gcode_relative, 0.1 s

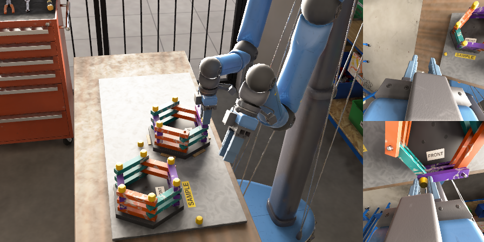R 364 91 1018, 1 0 -100, 0 -100 0, 23. L 423 516 1229, 41 36 -84, 1 -92 -39, 32. Base. Camera 743 1329 2020, -18 -76 -62, -98 19 4

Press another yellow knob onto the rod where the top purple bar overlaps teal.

T1 G91 G1 X0.9 Y0.0 Z-1.4 A0.0 B0.0 C0.0 S0.0
